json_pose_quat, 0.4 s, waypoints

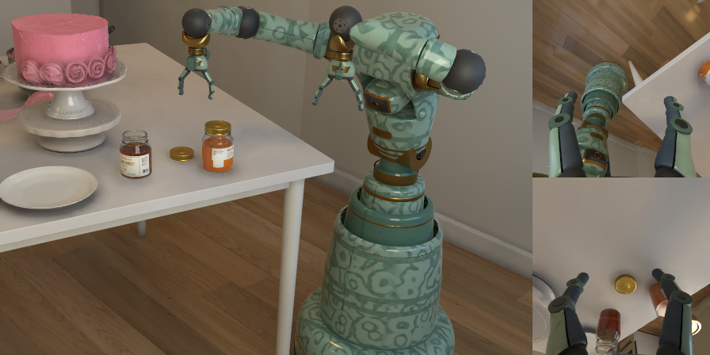R 463 -294 886, -1 0 -100, -49 87 0, 65, tips 0 -39 98, 0 37 98. L 390 92 952, 0 0 -100, 53 -85 0, 83, tips 0 50 96, 0 -49 97. Camera 1499 995 1438, -64 -64 -42, -72 69 5
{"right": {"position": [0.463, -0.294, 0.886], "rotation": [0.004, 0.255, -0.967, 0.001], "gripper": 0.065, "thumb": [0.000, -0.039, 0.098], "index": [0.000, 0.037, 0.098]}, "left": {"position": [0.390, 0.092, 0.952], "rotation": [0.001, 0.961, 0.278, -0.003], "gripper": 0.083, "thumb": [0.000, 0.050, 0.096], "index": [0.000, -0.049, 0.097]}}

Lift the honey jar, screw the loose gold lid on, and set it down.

{"right": {"position": [0.540, -0.248, 0.845], "rotation": [0.003, 0.424, -0.906, 0.001], "gripper": 0.076, "thumb": [0.000, -0.044, 0.097], "index": [0.000, 0.043, 0.097]}, "left": {"position": [0.411, 0.103, 0.947], "rotation": [0.002, 0.885, 0.465, 0.001]}}
